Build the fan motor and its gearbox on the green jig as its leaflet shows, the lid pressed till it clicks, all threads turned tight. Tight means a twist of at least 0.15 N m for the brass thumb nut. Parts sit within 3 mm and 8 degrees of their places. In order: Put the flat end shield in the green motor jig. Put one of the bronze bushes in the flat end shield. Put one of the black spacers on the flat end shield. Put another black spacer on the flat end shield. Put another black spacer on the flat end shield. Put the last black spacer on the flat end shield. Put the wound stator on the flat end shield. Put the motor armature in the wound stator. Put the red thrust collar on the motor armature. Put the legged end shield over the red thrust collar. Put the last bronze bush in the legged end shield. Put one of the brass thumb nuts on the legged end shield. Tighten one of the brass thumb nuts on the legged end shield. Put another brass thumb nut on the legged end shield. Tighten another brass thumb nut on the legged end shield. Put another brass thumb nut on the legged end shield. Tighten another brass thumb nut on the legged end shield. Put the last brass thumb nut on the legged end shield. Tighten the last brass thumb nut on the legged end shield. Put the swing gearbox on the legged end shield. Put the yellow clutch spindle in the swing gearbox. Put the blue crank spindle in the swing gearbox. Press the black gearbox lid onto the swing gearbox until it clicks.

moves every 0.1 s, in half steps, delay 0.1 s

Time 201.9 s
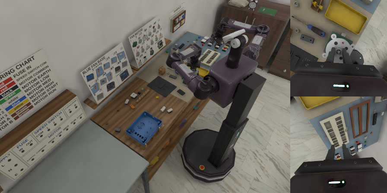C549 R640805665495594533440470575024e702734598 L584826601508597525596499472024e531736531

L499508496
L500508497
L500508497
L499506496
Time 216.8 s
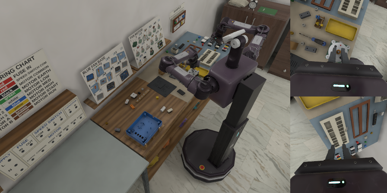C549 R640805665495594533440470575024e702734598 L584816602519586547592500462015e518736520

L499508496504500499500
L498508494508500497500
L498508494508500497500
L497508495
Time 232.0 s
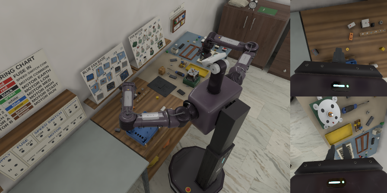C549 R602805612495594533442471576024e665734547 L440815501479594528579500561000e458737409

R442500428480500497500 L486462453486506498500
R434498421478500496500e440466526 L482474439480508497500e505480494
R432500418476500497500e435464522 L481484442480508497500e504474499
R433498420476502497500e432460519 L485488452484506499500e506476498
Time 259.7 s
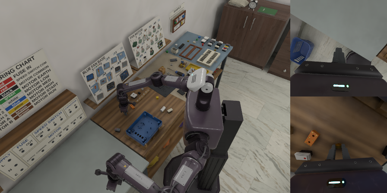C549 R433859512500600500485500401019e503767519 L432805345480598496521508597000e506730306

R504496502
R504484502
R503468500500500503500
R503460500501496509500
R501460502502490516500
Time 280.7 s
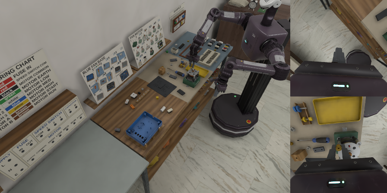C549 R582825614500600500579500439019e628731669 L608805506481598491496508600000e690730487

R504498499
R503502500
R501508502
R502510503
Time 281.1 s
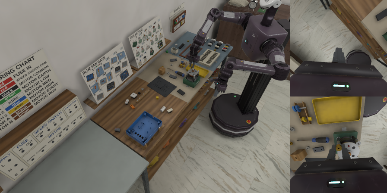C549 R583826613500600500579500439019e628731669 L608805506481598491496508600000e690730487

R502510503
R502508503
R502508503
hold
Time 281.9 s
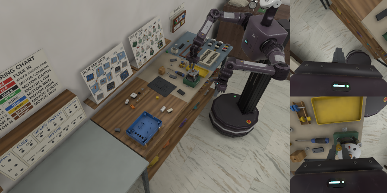C549 R583828613500600500579500439019e627732668 L608805506481598491496508600000e690730487

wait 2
R503498500500544500500
R503498500500590500500
R503498500500606500500
R501498502500604500500e499508496
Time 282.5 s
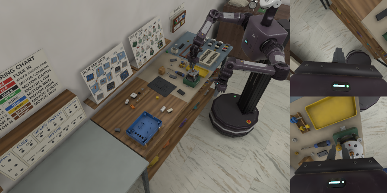C549 R583828613500600500546500411019e627736669 L608805506481598491496508600000e690730487

R501498502500606500500e500500490
R502500503500606500500e499504488
R502500503500606500500e500502493
R501500504499606498500e500502493
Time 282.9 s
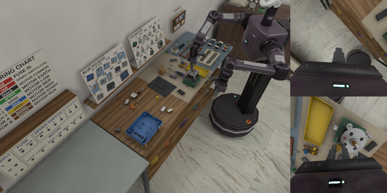C549 R583828613500600500478500403019e627736669 L608805506481598491496508600000e690730487

R501500504499606498500e500504493
R502500506500606500500e500502493
R502500506500606500500e500502493
R503500505500606500500e500502493
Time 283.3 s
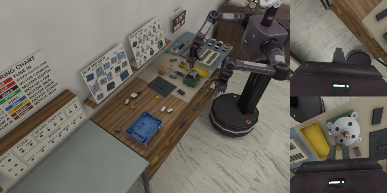C549 R583828613500600499410500457019e627736669 L608805506481598491496508600000e690730487

R503500505500606500500e499508491
R505500507500606497500e500504493
R505500507499606498500e499502488
R506500505502606499500e500504493
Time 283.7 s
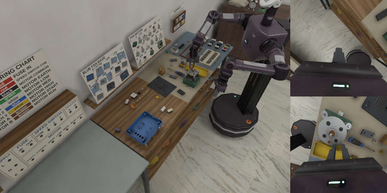C549 R582828613500600499407500536019e627736669 L608805506481598491496508600000e690730487

R506500505500606497500e500504493
R506500505499606498500e499508491
R508500504500606497500e500504493
R507500503500606497500e499512491
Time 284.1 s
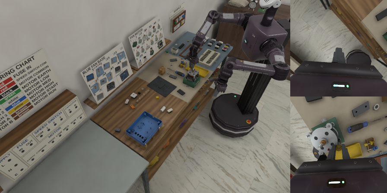C549 R582828613499600499461500592019e627736669 L608805506481598491496508600000e690730487

R507500503499604498500
R507500503499598498500
R508500501499560498500e498528497
R508500501499522498500
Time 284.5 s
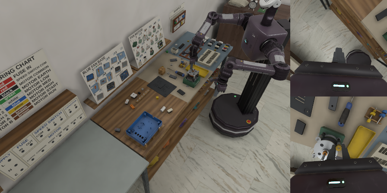C549 R582828613499600500533500594019e626741671 L608805506481598491496508600000e690730487

hold
hold
R504498502500500500500
hold
hold
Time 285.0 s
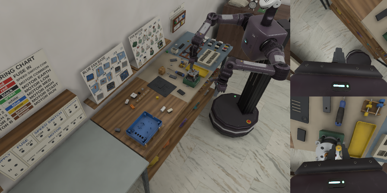C549 R582828613499600500538500592019e626741671 L608805506481598491496508600000e690730487

hold
R504498502500498500510
hold
hold
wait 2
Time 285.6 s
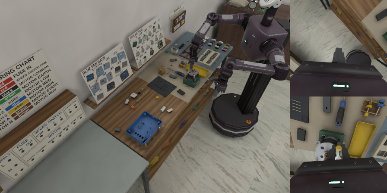C549 R582828613499600500537500593029e626741671 L608805506481598491496508600000e690730487

hold
R502498503500498500500
R504500502499464498500
R506500501499422498500e502480489
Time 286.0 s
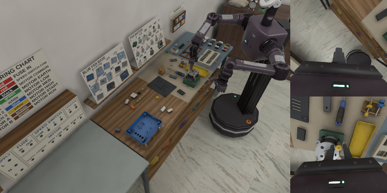C549 R582828613499600500533500594029e626741670 L608805506481598491496508600000e690730487

R504500499500402500500e504466485
R503498500501396502500
R502498503500396500500e504474482
R502498503500398500500
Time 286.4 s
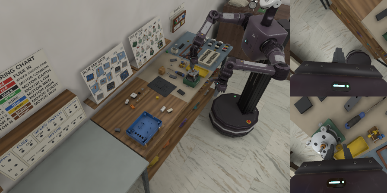C549 R583828613500600500452500588029e627734668 L608805506481598491496508600000e690730487

R502498503498398501500
R502498503500396500500
R502498503501396502500
R503498500498398501500
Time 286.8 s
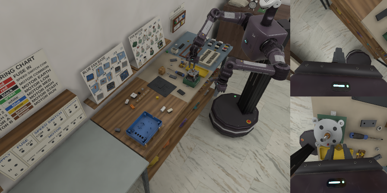C549 R583828613500600500404500528029e628729666 L608805506481598491496508600000e690730487

R502498503500398500500
R502500503501398502500e501498487
R503498500501398502500e498508494
R502500503500398500500e499506496
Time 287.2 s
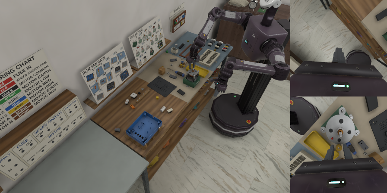C549 R583828613500600500412500453029e629727665 L608805506481598491496508600000e690730487

R502498503500396500500e500504493
R502498503500396500500e501502494
R504498502498398501500e500500493
R503498500498398501500e500502493
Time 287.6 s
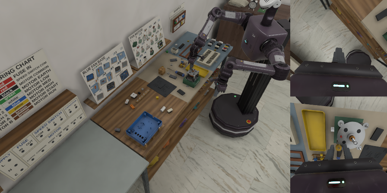C549 R583828613500600500471500404029e629727665 L608805506481598491496508600000e690730487

R502498503500396500500e499506491
R502500503501396502500e498508494
R501500502500398503500e498506497
R502500503500398500500e499506496
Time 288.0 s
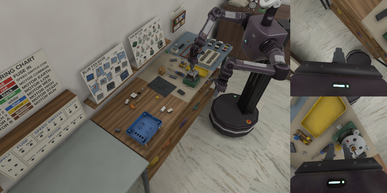C549 R583828613499600500547500412029e629727665 L608805506481598491496508600000e690730487

R502498503500396500500e498508494
R502498503500396500500
R501498502500398500500e501498492
R501498502500398500500e499506496
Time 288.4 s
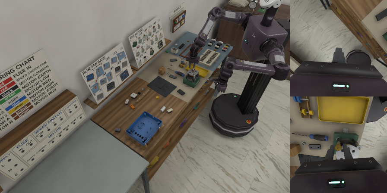C549 R583828613500600500596500471029e629726665 L608805506481598491496508600000e690730487

R502498503500398500500e497512500
R502498503498396501500e498506497
R502500503500396500500e501500494
R502498503501396502500
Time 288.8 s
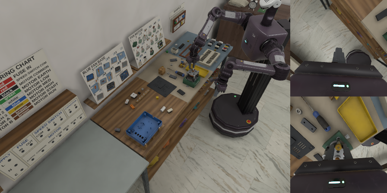C549 R582828613500600500588500547029e629726665 L608805506481598491496508600000e690730487

R503498500500398500500
R503498500500400500500
R504498502500432500500
R502498503500474500500
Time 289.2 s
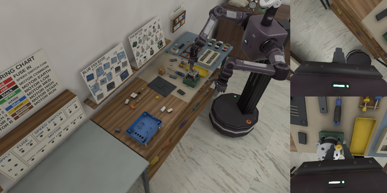C549 R583828613500600500542500591029e630723662 L608805506481598491496508600000e690730487

hold
hold
hold
hold
hold
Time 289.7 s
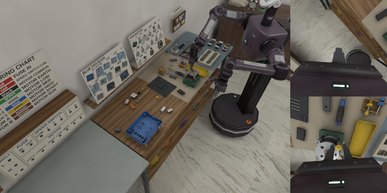C549 R582828613500600500538500592029e631722662 L608805506481598491496508600000e690730487

R503498505
hold
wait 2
R502498503498500501471
hold
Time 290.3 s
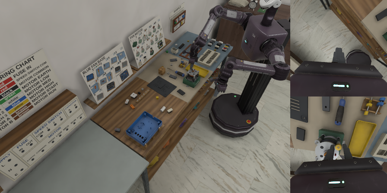C549 R583828613500600500538500592029e631722662 L608805506481598491496508600000e690730487

hold
hold
hold
R502500503
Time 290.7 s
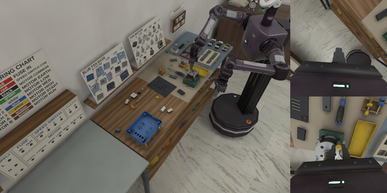C549 R583828613500600499538501592019e631721663 L608805506481598491496508600000e690730487

R502500503500516500500
R502500503502558499500
R502500503502594499500
R502500503500606500500
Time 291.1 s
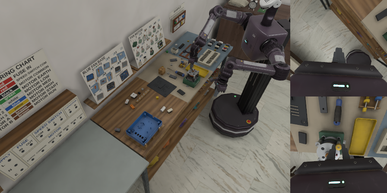C549 R582828613500600500563500578019e630724664 L608805506481598491496508600000e690730487

R503500505500608500500
R503500505499608498500
R503500505497608500500
R503500505500608500500
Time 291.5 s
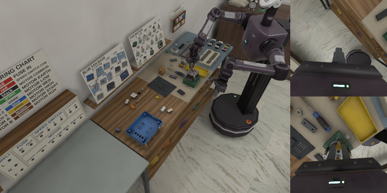C549 R582828613500600500599500517019e628729667 L608805506481598491496508600000e690730487

R503500505500608500500
R505500507499608498500
R505500507499608498500e497520495
R505500507500608497500e500506493
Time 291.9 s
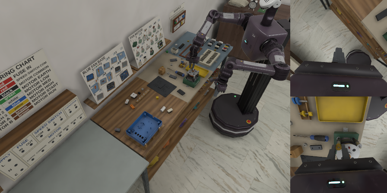C549 R582828613499600499573500432019e627736670 L608805506481598491496508600000e690730487

R506500505502608499500e500502490
R506500505502608499500e500502490
R506500505499608498500e499508491
R506500505499608498500e499504488
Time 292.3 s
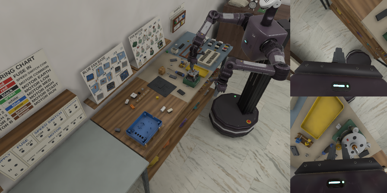C549 R582828613499600500500500400019e627736670 L608805506481598491496508600000e690730487

R506500505499608498500e499504488
R505500504500608497500e500502490
R505500504499608498500e499504488
R505500504499608498500e499506491
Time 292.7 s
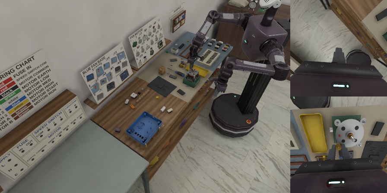C549 R582828613500600500427500432019e627736669 L608805506481598491496508600000e690730487

R505500504499608498500e500502493
R505500504499608498500
R505500504500608497500e499506488
R505500504500608497500e501496487
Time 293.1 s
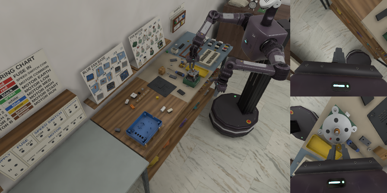C549 R582828613500600500400500497019e627737670 L608805506481598491496508600000e690730487

R502502503500606500500
R502502503500608500500e500504493
R502502503499608498500e500502493
R502502503499608498500e500502493
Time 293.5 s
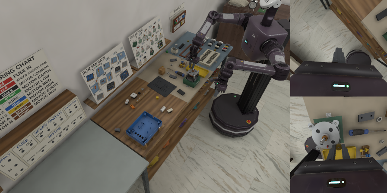C549 R583828613500600500437500578019e627736670 L608805506481598491496508600000e690730487

R502502503499608498500
R501502504500608500500
R502502506500592500500
R502502506500550500500
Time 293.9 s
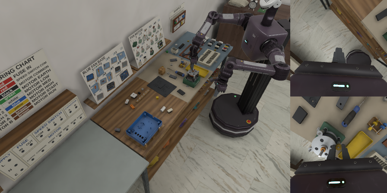C549 R583828613500600500512500599019e626740670 L608805506481598491496508600000e690730487

hold
hold
R502498503500500500500
hold
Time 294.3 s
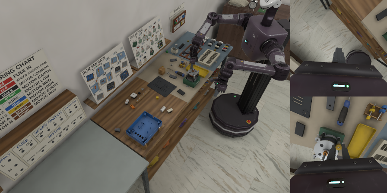C549 R583828613500600500526500597019e626741671 L608805506481598491496508600000e690730487

hold
hold
R502498503500500500500
hold
hold
hold
hold
R502498503500500500510
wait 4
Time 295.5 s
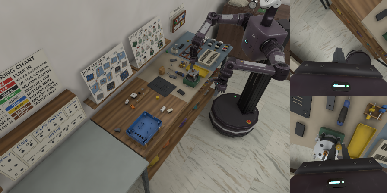C549 R583828613500600500526500597024e626741671 L608805506481598491496508600000e690730487

hold
R504500502500478500500
R502500503500436500500
R501500504500404500500
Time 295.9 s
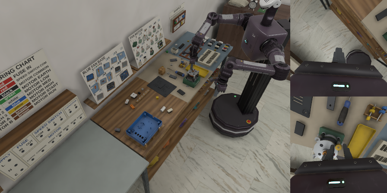C549 R583828613500600500520500598029e626740670 L608805506481598491496508600000e690730487

R501500504500394500500e503478490
R502500503500392500500
R504498502500392500500
R504498502498392501500e504476485
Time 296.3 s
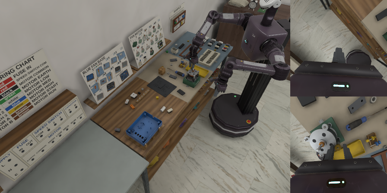C549 R582829614500600500438500578029e627735669 L608805506481598491496508600000e690730487

R502498503498392501500
R502498503501392502500
R502498503501392502500e507476478
R501498502500392500500
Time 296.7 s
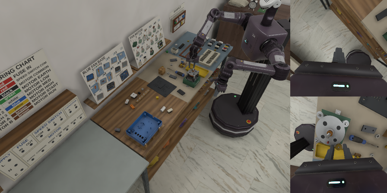C549 R583829614500600500400500508029e628729666 L608805506481598491496508600000e690730487

R501498502500392500500e502496489
R504498502498392501500
R503500505498392501500e499502496
R502498503501392502500e498510494
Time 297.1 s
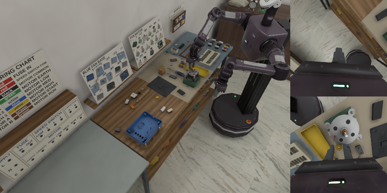C549 R582829613500600500420500440029e629727665 L608805506481598491496508600000e690730487

R501498502501394502500e498508494
R501498502500394500500e500502493
R502498503500392500500e499504496
R504500502500392500500e499506496
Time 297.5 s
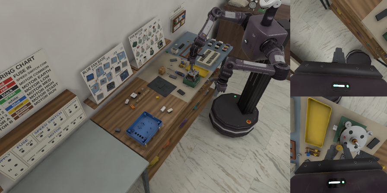C549 R582829614500600500499500400029e629727665 L608805506481598491496508600000e690730487

R502500503500392500500e499506496
R502498503498392501500e499502496
R501498502498392501500e499502496
R501498502501392502500e500504493
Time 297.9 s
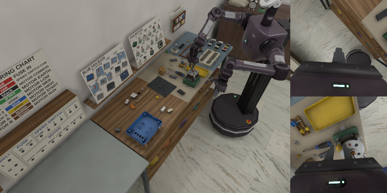C549 R582829614500600500565500424029e629727666 L608805506481598491496508600000e690730487

R504500502501392502500e500504493
R504498502500392500500e499504496
R502498503500392500500e499504496
R502500503500394500500e498508494
